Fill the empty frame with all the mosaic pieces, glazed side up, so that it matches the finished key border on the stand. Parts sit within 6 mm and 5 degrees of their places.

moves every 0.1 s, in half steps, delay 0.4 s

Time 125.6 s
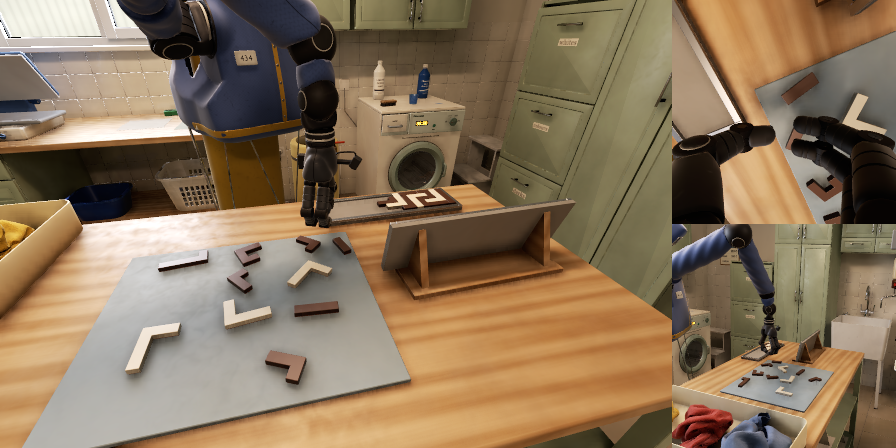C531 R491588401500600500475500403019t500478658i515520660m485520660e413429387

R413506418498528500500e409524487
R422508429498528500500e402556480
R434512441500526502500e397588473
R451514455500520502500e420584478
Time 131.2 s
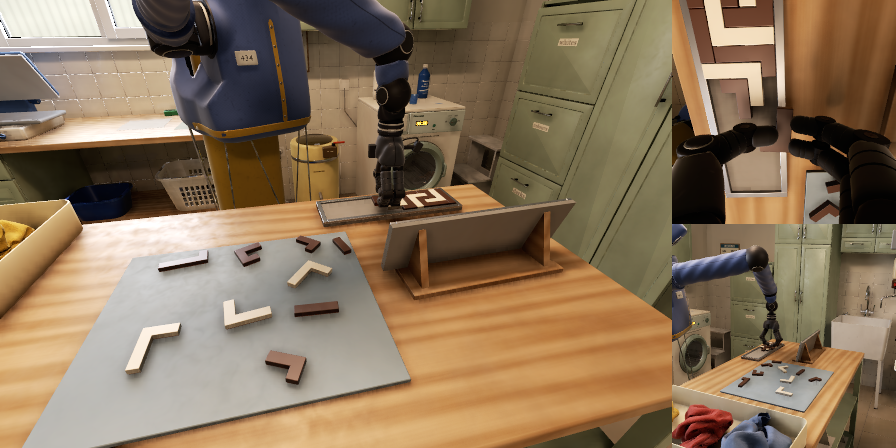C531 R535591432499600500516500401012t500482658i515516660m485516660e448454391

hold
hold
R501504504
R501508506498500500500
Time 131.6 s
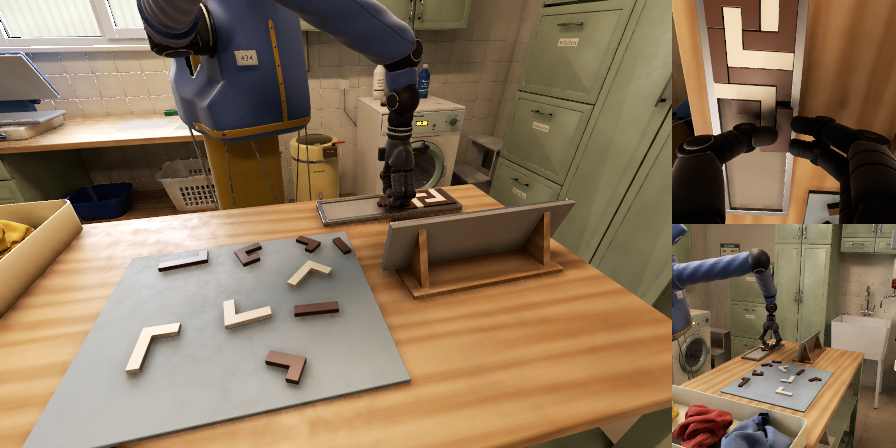C531 R540594436500600500522500402012t500482658i515516660m485516660e454457394

R499510506
R501508504
R501506504
R503504504
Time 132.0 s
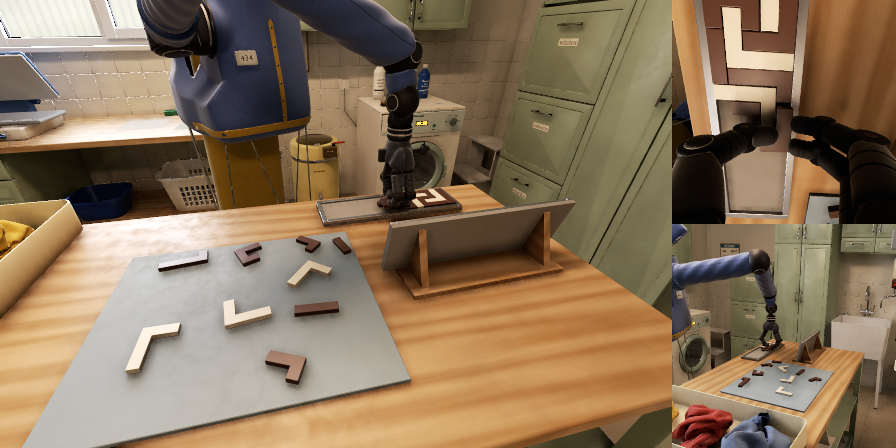C531 R541595436500600500522500402012t500482658i515516660m485516660e454457394

R503502504
R503502504
hold
R500500502
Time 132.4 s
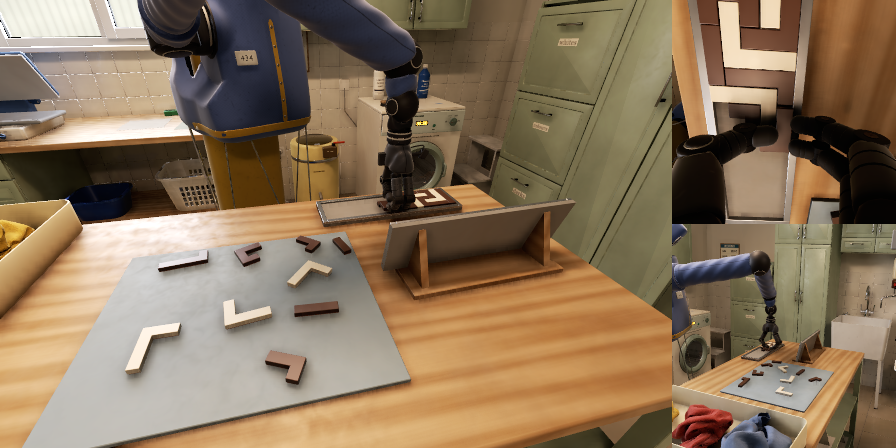C531 R541597437500600499522500402012t500482658i515516660m485516660e456459394

hold
hold
hold
Rt500501500i500499500m500499500
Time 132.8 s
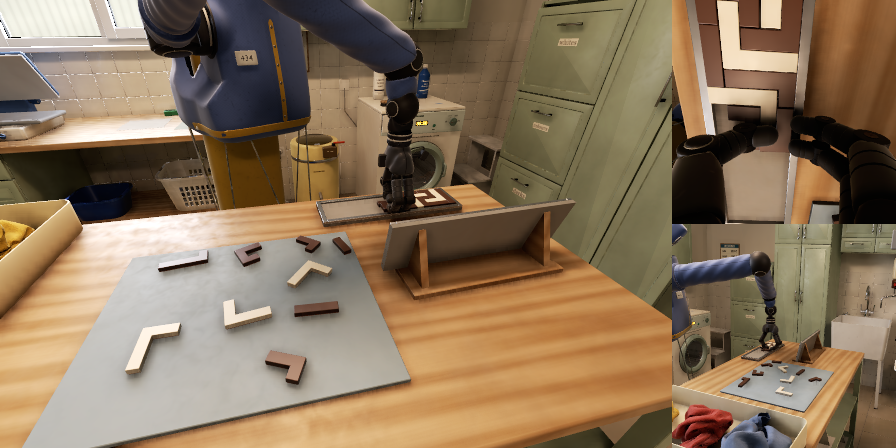C531 R541598437500600499522500402012t500482658i515516660m485516660e456459394

Rt500499500i500501500m500501500
Rt500498500i500502500m500502500
Rt500497500i500503500m500503500
Ri500503500m500503500
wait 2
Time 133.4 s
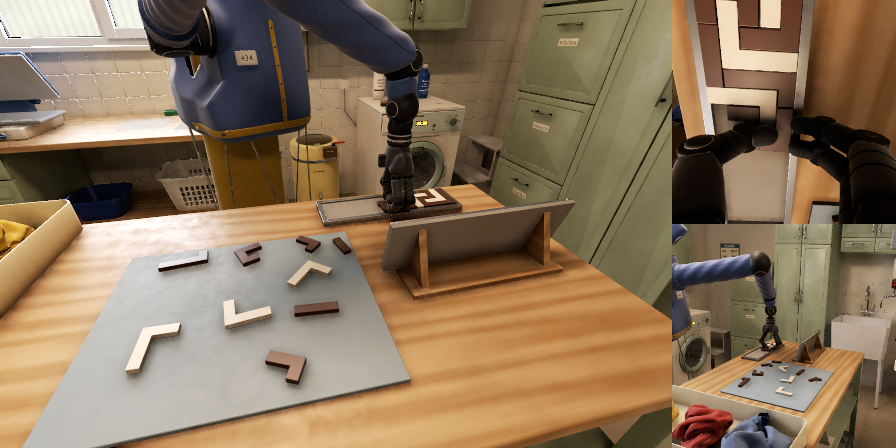C531 R541598437500600499522499402013t500481658i515517660m485517660e456460394

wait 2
R496484499
R486472490500502500500
R468466473500510500500
R447470455500518500500
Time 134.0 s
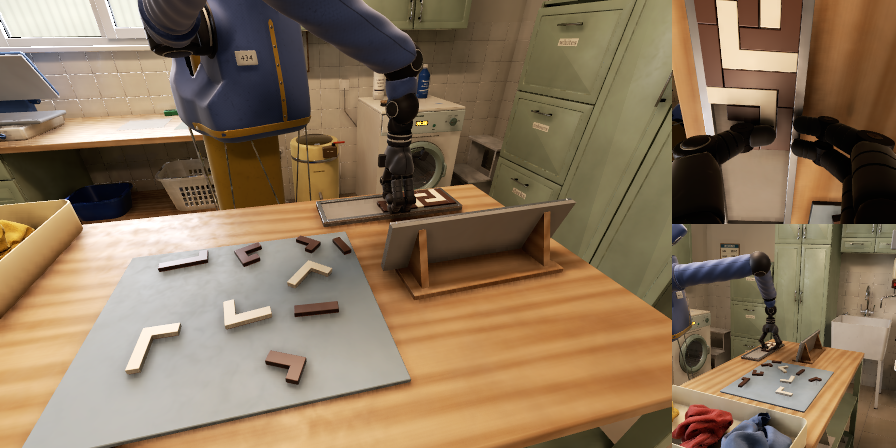C531 R541598437500600499522499402019t500479659i515520660m485520660e456460394

R427474434500526500500
R416478424500532500500e403488458
R411484418500534502500
R409488419500536502500
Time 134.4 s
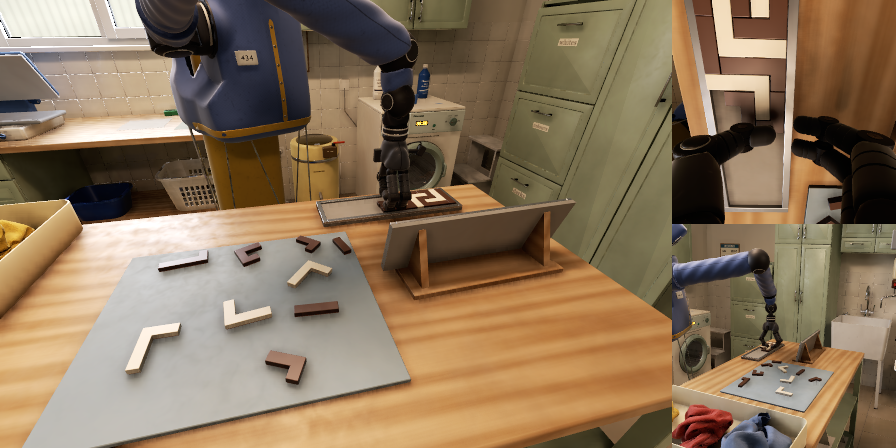C531 R536593433500600499517499401019t500479659i515520660m485520660e451456392

R409490419500536502500
R411490416500536500500
R409492419500534500500e393502478
R409494421498534502500
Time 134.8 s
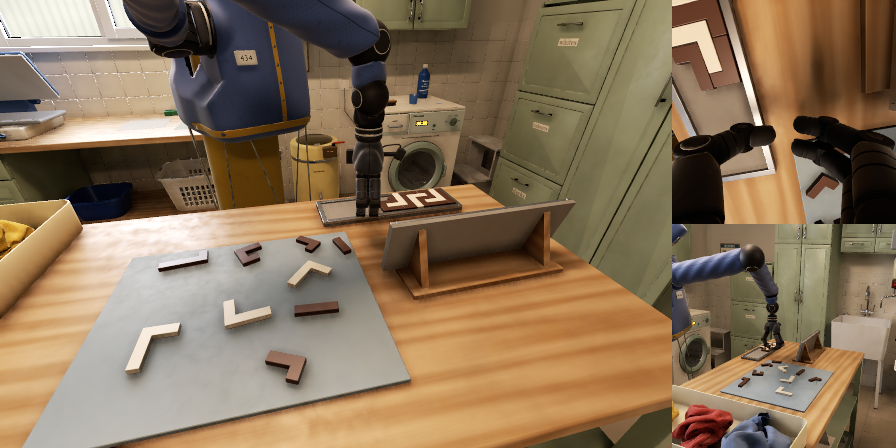C531 R518589416500600500493500400019t500479659i515520660m485520660e430453383

R411494418498536502500
R409496417500536500500
R409498417500534500500e396512493
R409498419498534502500e405508498
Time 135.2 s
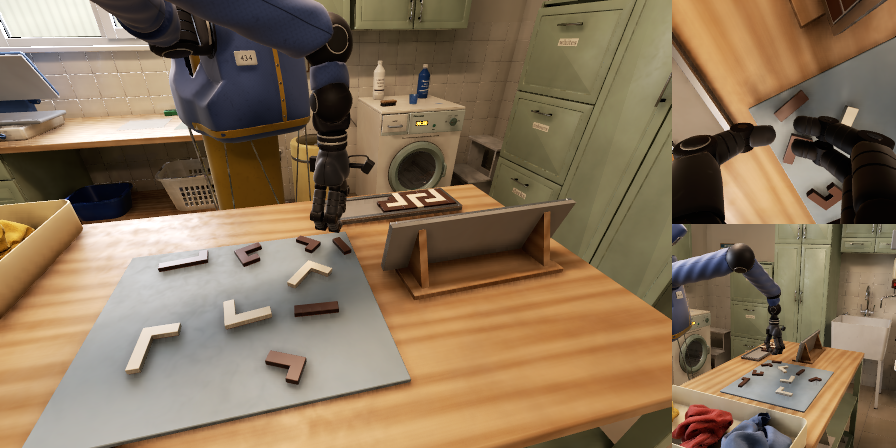C531 R498588397500600500468500405019t500479659i515520660m485520660e405454376

R411496418498536502500e409510502
R409498421500536500500e410514506
R411498418500534500500
R409500417498534502500
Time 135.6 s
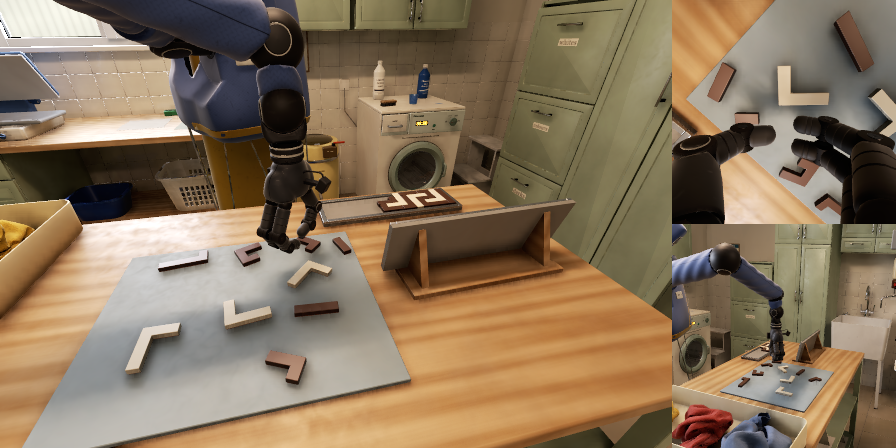C531 R478588379500600500444500417019t500479659i515520660m485520660e382456374

R409500419498536502500
R409502419498536500500e429520511
R409502419498536500500e437518512
R413504420498534500500e445516512
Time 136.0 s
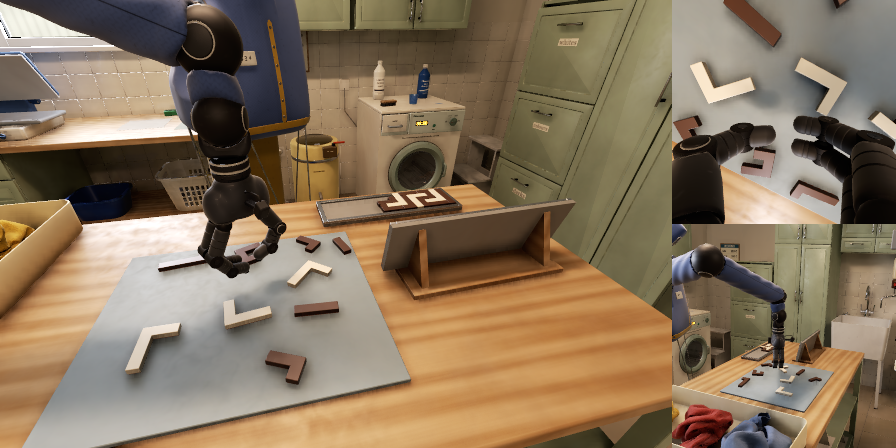C531 R459588361500600501424501435019t500479659i515520660m485520660e362458375

R421508429498534500500
R435510443500534502500
R451512459500526502500
R470512472498516500500
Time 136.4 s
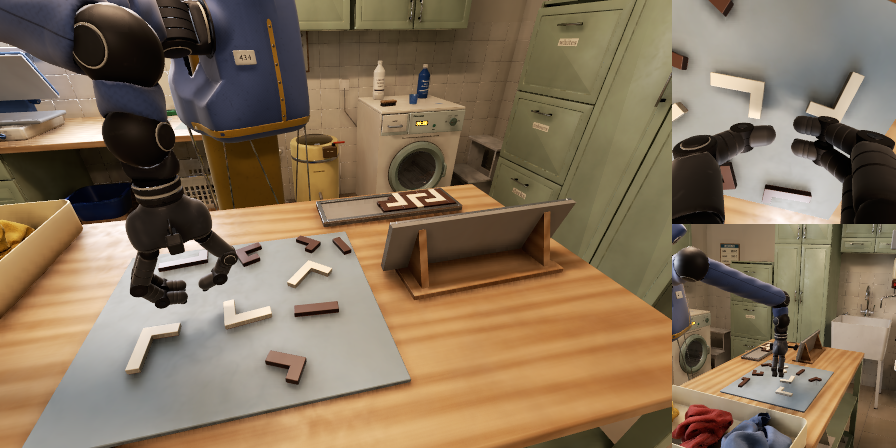C531 R439589343500600501409501457019t500479659i515520660m485520660e346462378

R483510484498508500500
R491508495
hold
R499500504498500500500
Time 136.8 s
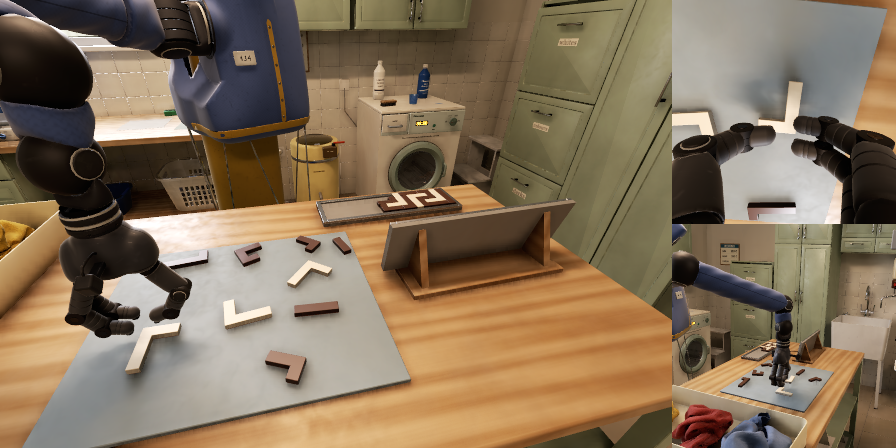C531 R426592330500600501402501478019t500479659i515520660m485520660e338466380

hold
R500496502
hold
hold
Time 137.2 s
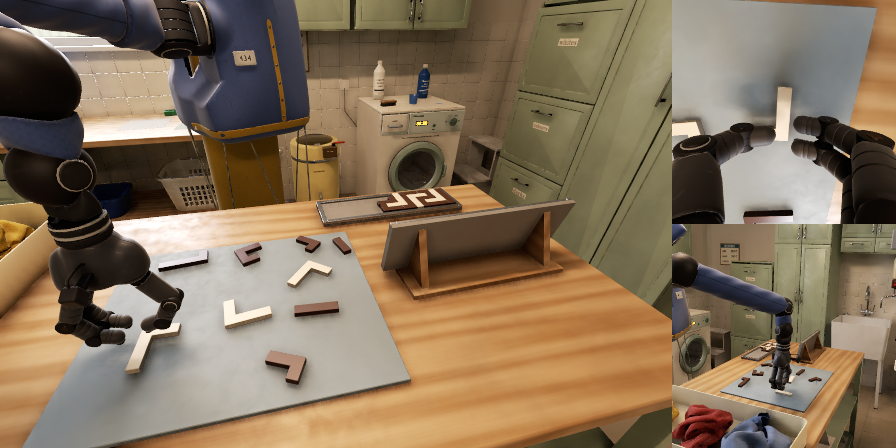C531 R424594329500600501402500480019t500479659i515520660m485520660e336467380

R502496502
hold
R503496504
hold
hold
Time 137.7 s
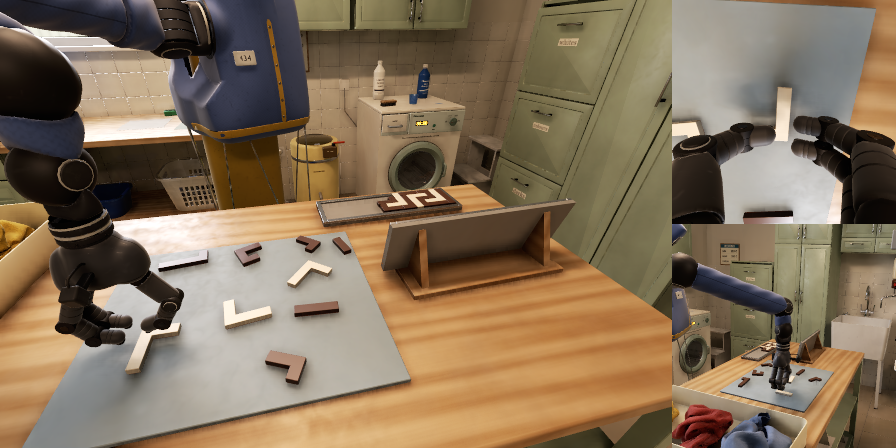C531 R424594329500600500402500480019t500479659i515520660m485520660e336467380

R500496502
R500504502
R500516500
R500524500
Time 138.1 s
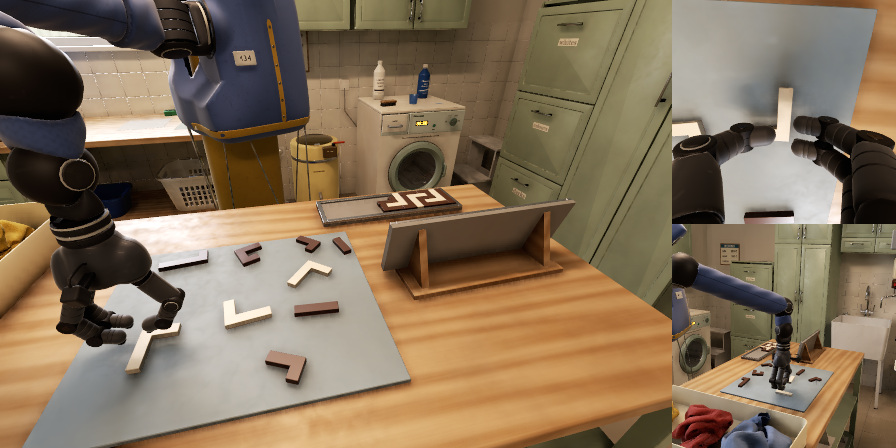C531 R425594329500600500402500480019t500479659i515520660m485520660e337467380

R502522502
R503514504
R501508504
hold
R500498502
